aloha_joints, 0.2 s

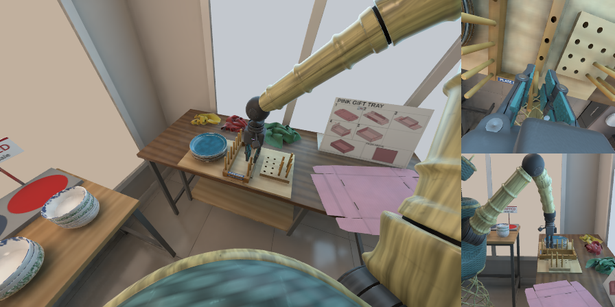R joints 148 27 21 123 -53 -45 79, 608 -208 124, 0 -1 -100, -52 -85 1, 22. Torso joints 556. Base. Head -11 43. Camera 132 -16 610, 72 -14 -68, -19 -98 0
[2.581, 0.471, 0.366, 2.154, -0.917, -0.778, 1.386, 0.20, 0.556, 0.000, 0.000, 0.000, -0.190, 0.751]

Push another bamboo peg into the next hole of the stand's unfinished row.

[2.628, 0.486, 0.375, 2.147, -0.878, -0.829, 1.353, 0.19, 0.556, 0.000, 0.000, 0.000, -0.190, 0.751]
